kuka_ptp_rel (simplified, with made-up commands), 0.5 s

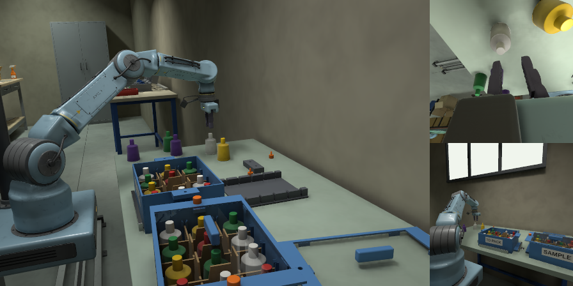R joints -43 54 -30 54 -4 92 -8, 627 345 123, 0 -1 -100, 0 -100 1, 30. Torso joints 451. Base. Camera 253 -997 401, 27 93 -25, 95 -29 -4

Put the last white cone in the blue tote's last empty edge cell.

PTP_REL {A1 0.19, A2 1.59, A3 0.18, A4 -3.52, A5 -0.75, A6 2.24, A7 0.36}
